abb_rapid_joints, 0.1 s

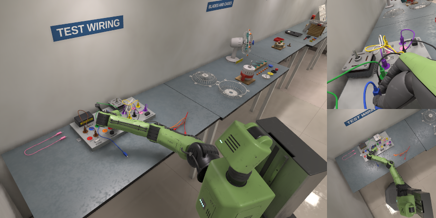R joints 24 62 67 -102 148, 369 -767 69, 26 -69 -68, -95 -29 -7, 1, tips 17 35 124, 16 57 125, 7 45 62, -10 44 55. Torso joints 486. Base. Camera 464 313 957, -31 -73 -61, -94 32 9
MoveAbsJ [24.3,62.0,66.6,-101.7,148.1], vmax, fine, tool0;
g_MoveTo 0.6;
Set_thumb [16.6,35.5,123.8];
Set_index [16.1,57.5,125.3];
Set_middle [6.8,44.7,62.3];
Set_ring [-10.1,43.6,55.4];
Set_torso [486.2];
Set_base [0.0,0.0,0.0];

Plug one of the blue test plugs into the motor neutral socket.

MoveAbsJ [23.7,61.7,66.3,-101.3,148.7], vmax, fine, tool0;
g_MoveTo 0.0;
Set_thumb [16.8,46.3,120.0];
Set_index [17.4,47.3,121.9];
Set_middle [6.8,44.6,63.0];
